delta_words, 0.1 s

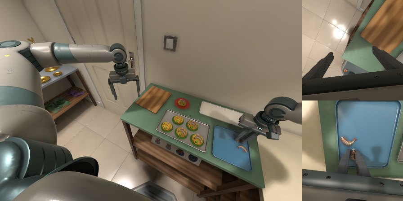R 473 563 256, 0 100 0, -83 0 56, 19. L -148 457 490, 0 100 0, 98 0 19, 128. Base. Camera 579, 0 71 70, 100 0 0

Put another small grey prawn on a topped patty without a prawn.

R right 0 tipaway 0 close 7 L right 0 B500500500
